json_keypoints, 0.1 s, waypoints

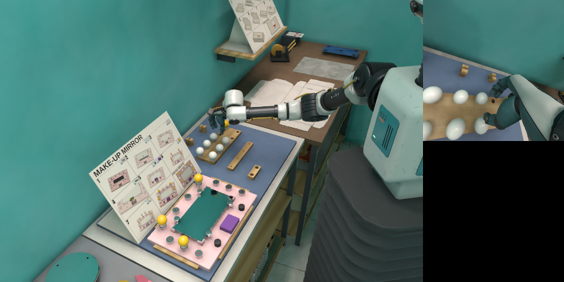R 405 -649 106, -2 -1 -100, 44 -90 0, 41, tips 15 19 124, 23 75 126, 7 75 125, -10 40 66, -22 39 59. Base. Camera 574 660 1024, -8 -80 -60, -99 13 -3
{"arm": {"points": [406.6, -647.8, 226.2, 391.1, -621.5, 106.1, 417.9, -676.7, 106.3], "thumb": [14.9, 18.8, 124.5], "index": [23.2, 74.9, 125.6], "middle": [6.6, 75.3, 125.3], "ring": [-9.8, 40.0, 66.4], "little": [-21.6, 39.4, 59.4]}, "base": [0.0, 0.0, 0.000]}

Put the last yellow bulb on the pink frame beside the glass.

{"arm": {"points": [375.5, -716.4, 224.4, 358.6, -691.0, 104.3, 386.8, -746.5, 104.7], "thumb": [15.0, 18.9, 124.5], "index": [23.7, 75.3, 125.5], "middle": [6.6, 75.1, 125.3], "ring": [-9.8, 40.1, 66.6], "little": [-21.5, 39.2, 59.6]}, "base": [-0.4, 0.8, 0.000]}
